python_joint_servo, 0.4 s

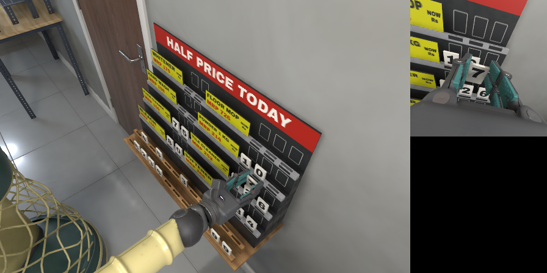R joints 94 30 74 85 -30 4 129, 987 82 313, 63 76 -19, 76 -65 -6, 39. Torso joints 654. Base. Camera 939 -359 989, -11 66 -74, 99 17 -1
arm.servo_j([1.642, 0.519, 1.295, 1.481, -0.524, 0.077, 2.256])
arm.gripper.move(0.039)
torso.move(0.654)
base.move(0.000, 0.000, 0.000)

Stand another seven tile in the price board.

arm.servo_j([1.575, 0.460, 1.403, 1.308, -0.538, -0.032, 2.217])
arm.gripper.move(0.030)
